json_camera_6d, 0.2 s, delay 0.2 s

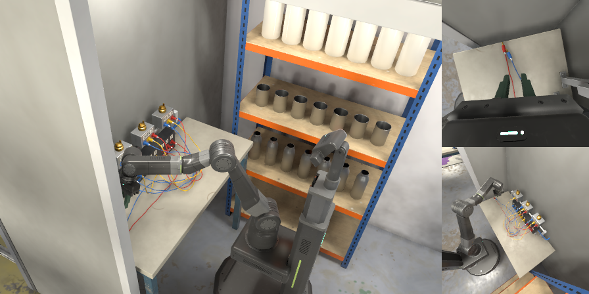R -419 243 1678, -26 89 38, -81 -42 42, 24. Base. Camera 2256, 4 -75 -66
{"arm": {"position": [-0.419, 0.243, 1.678], "rotation": [-0.528, 0.198, -0.826, -0.808, -0.415, 0.417], "gripper": 0.024}, "base": [0.000, 0.000, 0.000]}

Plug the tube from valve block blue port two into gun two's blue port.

{"arm": {"position": [-0.440, 0.316, 1.676], "rotation": [-0.302, 0.282, -0.911, -0.938, -0.259, 0.231], "gripper": 0.024}, "base": [0.000, 0.000, 0.000]}
